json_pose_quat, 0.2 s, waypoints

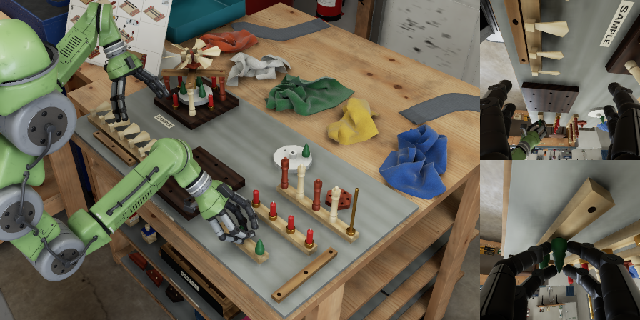R 428 -338 919, 33 -58 -74, 87 49 0, 17, tips 18 -17 146, 18 16 146, -18 12 144, -18 -12 144. L 490 143 1008, 4 -50 -87, 100 9 0, 126, tips 18 74 147, 18 -74 147, -18 -74 147, -18 74 147. Base. Camera -177 -999 1885, 51 57 -64, 73 -68 -2
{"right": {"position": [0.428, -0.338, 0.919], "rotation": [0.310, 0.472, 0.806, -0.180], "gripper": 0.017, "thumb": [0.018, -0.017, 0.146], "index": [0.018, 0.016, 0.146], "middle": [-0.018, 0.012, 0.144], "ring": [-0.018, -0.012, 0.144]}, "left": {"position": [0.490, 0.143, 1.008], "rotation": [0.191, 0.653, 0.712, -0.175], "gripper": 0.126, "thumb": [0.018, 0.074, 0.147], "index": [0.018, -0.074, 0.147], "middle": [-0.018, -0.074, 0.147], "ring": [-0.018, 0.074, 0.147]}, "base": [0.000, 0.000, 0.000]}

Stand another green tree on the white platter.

{"right": {"position": [0.428, -0.337, 0.920], "gripper": 0.000, "thumb": [0.018, 0.005, 0.135], "index": [0.018, -0.013, 0.130], "middle": [-0.018, -0.013, 0.131], "ring": [-0.018, 0.013, 0.131]}, "left": {"rotation": [0.192, 0.653, 0.712, -0.174]}}
